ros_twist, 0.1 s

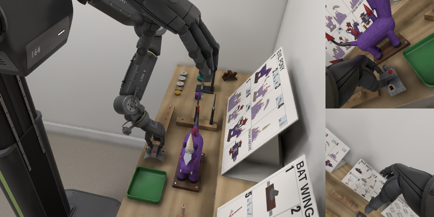R 490 -242 603, 0 0 -100, 100 0 0, 81, tips 13 -10 103, 18 89 104, 3 90 105, -11 90 102, -24 88 86. L 372 116 53, 0 0 -100, -98 -21 0, 5, tips 12 -27 104, 16 -50 105, 5 -38 52, -8 -36 47, -18 -35 43. Base. Camera 555 -587 796, -17 77 -62, 97 23 2

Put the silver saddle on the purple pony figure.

right_twist: {linear: {x: 0.000, y: 0.000, z: 0.000}, angular: {x: 0.00, y: 0.00, z: 0.00}}
right_gripper: {position: 0.081}
right_thumb: {thumb_x: 0.000, thumb_y: 0.000, thumb_z: 0.000}
right_index: {index_x: 0.000, index_y: 0.000, index_z: 0.000}
right_middle: {middle_x: 0.000, middle_y: 0.000, middle_z: 0.000}
right_ring: {ring_x: 0.000, ring_y: 0.000, ring_z: 0.000}
right_little: {little_x: 0.000, little_y: 0.000, little_z: 0.000}
left_twist: {linear: {x: 0.046, y: -0.010, z: 0.195}, angular: {x: 0.01, y: 0.02, z: -0.09}}
left_gripper: {position: 0.000}
left_thumb: {thumb_x: 0.000, thumb_y: 0.000, thumb_z: 0.000}
left_index: {index_x: 0.000, index_y: 0.000, index_z: 0.000}
left_middle: {middle_x: 0.000, middle_y: 0.000, middle_z: 0.000}
left_ring: {ring_x: 0.000, ring_y: 0.000, ring_z: 0.000}
left_little: {little_x: 0.000, little_y: 0.000, little_z: 0.000}
cmd_vel: {linear: {x: 0.000, y: 0.000}, angular: {z: 0.00}}
